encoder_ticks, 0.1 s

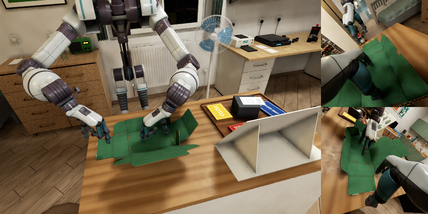R joints 56 45 -51 92 73 -62 -26, 725 -204 84, 6 -5 -100, 53 85 -1, 65, tips 22 0 153, 21 116 155, 9 54 93. L joints 52 23 -41 76 73 -78 -55, 721 57 22, -1 -1 -100, -10 100 -1, 68, tips 21 2 154, 21 -118 155, 9 -55 93. Torso joints 564. Base. Camera 1359 -29 640, -80 16 -57, 23 97 -5
2684,2557,1469,3090,2878,1345,1748,65,22,0,153,21,116,155,9,54,93,2640,2305,1584,2910,2879,1156,1424,68,21,2,154,21,-118,155,9,-55,93,564,0,0,2048

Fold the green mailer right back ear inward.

2686,2556,1469,3088,2878,1344,1747,65,22,0,153,22,115,155,9,54,93,2634,2304,1587,2901,2884,1164,1411,53,21,-5,155,21,-113,156,9,-55,90,564,0,0,2048
